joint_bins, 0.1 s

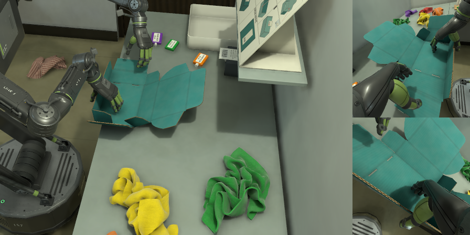R joints 68 25 -86 108 47 -87 82, 433 -34 828, -23 1 -97, 97 -1 -23, 87, tips 14 -4 124, 22 101 124, 4 96 125, -12 96 121, -27 95 107. L joints 67 46 -71 76 106 -66 -19, 517 193 874, -34 -19 -92, -66 75 9, 73, tips 15 -3 124, 21 -91 125, 4 -91 125, -13 -91 122, -27 -89 109. Torso joints 394. Base. Camera 746 -1184 2028, -2 68 -74, 100 7 4

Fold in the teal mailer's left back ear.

128 128 128 128 128 128 128 239 128 128 128 128 127 128 128 128 128 128 128 128 128 128 128 128 127 128 122 130 128 145 194 128 128 128 128 128 128 128 128 128 128 128 128 128 128 128 128 128 128 128
